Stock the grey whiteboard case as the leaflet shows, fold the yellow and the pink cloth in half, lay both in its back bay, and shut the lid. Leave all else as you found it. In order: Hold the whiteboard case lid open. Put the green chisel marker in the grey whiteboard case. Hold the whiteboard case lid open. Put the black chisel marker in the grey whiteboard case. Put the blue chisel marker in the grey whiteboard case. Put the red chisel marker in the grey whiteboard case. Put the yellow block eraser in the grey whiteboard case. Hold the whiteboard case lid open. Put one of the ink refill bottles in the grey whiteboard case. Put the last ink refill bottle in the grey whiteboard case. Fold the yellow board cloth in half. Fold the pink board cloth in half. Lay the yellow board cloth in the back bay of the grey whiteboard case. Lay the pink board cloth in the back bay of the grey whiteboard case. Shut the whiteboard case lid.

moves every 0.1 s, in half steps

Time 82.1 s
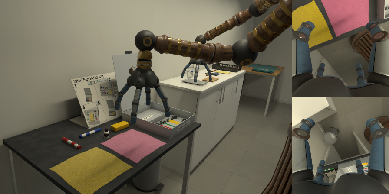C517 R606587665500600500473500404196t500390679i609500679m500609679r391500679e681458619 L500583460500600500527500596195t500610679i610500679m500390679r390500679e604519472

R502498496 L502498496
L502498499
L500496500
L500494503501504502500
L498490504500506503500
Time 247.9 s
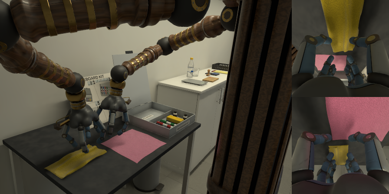C517 R465622488487598484514486402079t500450679i548500678m500548679r451500679e533524577 L444623461512598516402514487080t500552679i550500679m500452679r452500679e424503357

R568506573501504498500t500502500i501500500m500501500r500500501e568488554 L566502577t500489497i485500495m500516495r515500495
R567504575m500501500r498500500e572486552 L566502577t500499500i498500500m500501500r501500500
R567504575501502498500i505500501r495500501e575486549 L564504576500502500500t500500501i503500501m500495501r495500501
R567504575e576482548 L564504576502504501500
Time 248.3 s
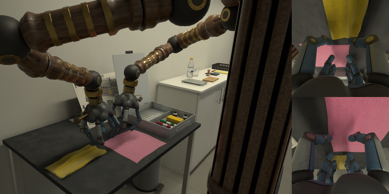C517 R479623505487598485512486402077t500451679i548500678m500548678r452500679e550521589 L458624478512598515402514489074t500548678i546500678m500454678r454500678e421512374

R565506571499502497500e575484542 L564506573t500501501m500495501
R558508563e570486535 L557508564500502500500
R542516543500502500500e549494520 L540514547501502498500
R524522526 L522520525
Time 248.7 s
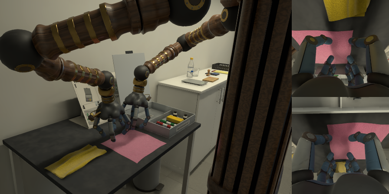C517 R490626517487598484511486402078t500451679i548500679m500548678r452500679e565518597 L468627490513598515401514491077t500549679i548500679m500452678r452500678e421519389

R511516509 L511516509
hold
hold
hold
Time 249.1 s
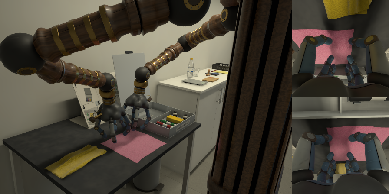C517 R490628517487598485511486402078t500451679i548500679m500548678r452500679e567519597 L469628491513598516401515491077t500549679i548500679m500452678r452500678e421521391

hold
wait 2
R499500497
hold
hold
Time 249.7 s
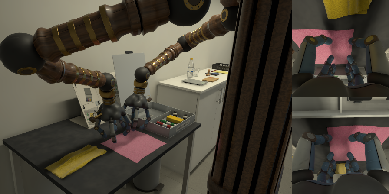C517 R490628517487598485511486402078t500451679i548500679m500548678r452500679e566519597 L469628491513598516401515491077t500549679i548500679m500452678r452500678e421521391

hold
R506514501 L504514498
R510528503 L506528494
R511528502 L506528494500498500500
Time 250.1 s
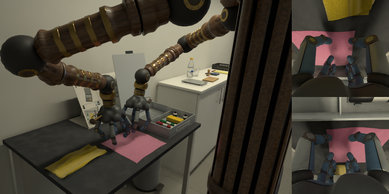C517 R491631518487598485511486402078t500451679i548500679m500548678r452500679e567520596 L469632490513598516401515491077t500549679i549500679m500452678r452500678e422523391

R506522501500498500500 L504520498
R504518500 L501518498
R503514499t500502500i498500500m500498500r503500500 L501514498t500497500i498500500m500502500r502500500
R503508499503500499500 L502508497499500502500t500497499i497500499
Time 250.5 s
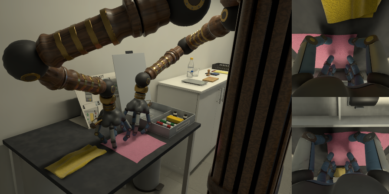C517 R491635518487598484512486402077t500452679i548500679m500548678r452500679e567523596 L469635490513598516402514490076t500548679i548500679m500452678r452500678e423526390

R503504502504500498500t500507498i490500497m500490497r511500497 L502508497496500502500t500491497i486500496m500513496r513500496
R505504503504500498500t500515495i479500493m500479493r521500492 L501508494496500502500t500483494i475500491m500524491r524500491
R505504503504500498500t500521492i471499488m500472488r529500488 L501506494496500502500t500480493i473500489m500527489r527500489
R506502501503500495500t500517494i477500491m500477491 L500502496496500502500t500485495i480500492m500520492r521500492
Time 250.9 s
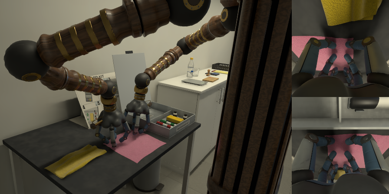C517 R492637519489599487511489401043t500466674i529500672m500529672r472500672e566523595 L469637489510599513401512490039t500532673i527500671m500473671r473500671e423526392

R505500503505502496500t500509498i488500497m500489497r511500497 L499500495495500504500t500492498i491500498m500509498r509500498
R505500503504500498500t500489507i515500510m500515510r485500510 L499500495495500504500t500493499i493500499m500507499r507500499
R505500503504500498500t500492508i514500511m500514511r485500511 L499500497496500502500t500494499i494500499m500506499r506500499
R505502503505500496500t500500506i510500508m500510508r490500508 L498500496496500502500t500494499i493500498m500507498r507500498
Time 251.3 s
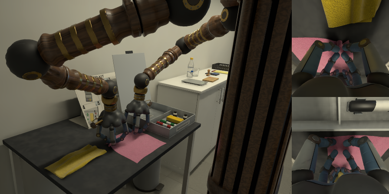C517 R493637520492599490511491401043t500467677i530500676m500529676r471500676e564522595 L468637488508599510401509490017t500521671i515500668m500485668r485500668e423525395

R505502503505500496500t500507502i498500502m500498502r502500502 L499502495495500504500t500495500i494500499m500506499r506500499
R505504503505500496500r505500501 L499502495495500504500t500495499i495500499m500505499r505500499
R508506502t500498500i493500500m500493500r506500500 L499500495496500502500t500496500i495500499m500505499r505500499
R509506501502500497500i490500500m500490500r510500500 L499500495496500502500t500496499i494500498m500507498r506499498
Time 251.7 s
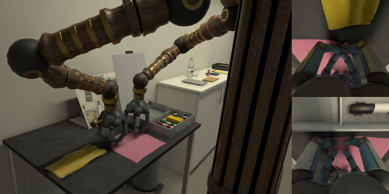C517 R493637521494600494511495401035t500473678i528501679m500528679r473500679e561521594 L467638487506600507401507489007t500515670i511501668m500488668r489501668e422525396

R508506502503500495500t500507497i491499496m500491496r509500495 L499500495495500504500t500496500i494499498r506499498
R504506505505500496500t500516494i483500490m500483490r518500490 L498500496495500504500t500498500i496499499m500505499r504499499
R504504505504502498500t500523490i476499484m500477484r523500484 L498502496495500504500t500503503i502499503m500498503r497499503
Rt500516492i482500488m500482488r518500488 Lt500504504i505499504m500496504r495499504
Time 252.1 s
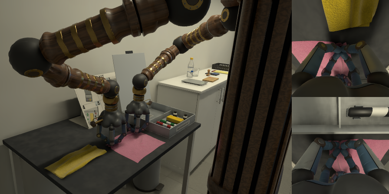C517 R494638522497600497510497401007t500485673i512501671m501512671r489499671e559521593 L466638486503600504401504489007t500515672i511501670m500488670r489501670e422525399

R503496499i487499493m499488493r512501493 L501496498t500503503i504499503
R503482499t500509495 L501482498t500500501i501500501m500500501r500499501
R502466501 L501466498t500496499i496500499m500505498r505500498
R502454501t500510495i486499492m500488493r510501494 L501454498t500499500i499500501m500501500r502500500
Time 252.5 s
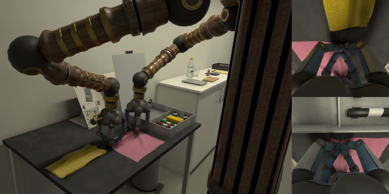C517 R495634522497600497510497401004t500486674i512502672m500510671r492498670e560519594 L466634486503600503401503489009t500516674i513500672m500487673r487500672e421522399

R501450498t500510494 L503450499t500499500i498500500m500502499r502500500
R503454499i485498491m500488493r511502493e491468507 L503454499t500497499i495500498m500505498r505500498
R501462498t500511494e491470507 L501464498t500504505i506500506m500494506r493500506
R501478498e495486501 L501480498t500499505i502500506m500499506r498500506
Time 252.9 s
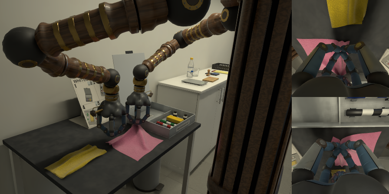C517 R495625522497600497510497401004t500487674i512502672m500510671r492498670e559513596 L466625486503600503401503489008t500515675i512500674m500487674r487500673e419517397

Re498498499 Lt500503502i504500503m500496503r496500503
Rt500511493i484498490m500487492r512502493 Lt500490495i486500493m500514493r514500493
Lt500497501i497500501m500503501r502500501
Lt500499502i500500503m500500503
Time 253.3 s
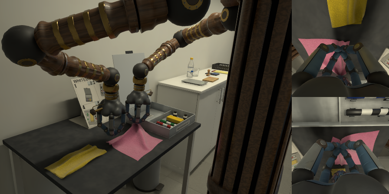C517 R495624522497600497510497401004t500487675i512502673m500510671r492498671e559512596 L466624486503600503401503489005t500513677i511500676m500488676r488501676e419517398

Rt500512493 Lt500499502m500499503r499499503
Lt500493496i491500495m500510495r509500495
Rm500486491 Lt500499500i499500500m500501500r501500500
Ri483498490r513501492
R499508502 L499508502
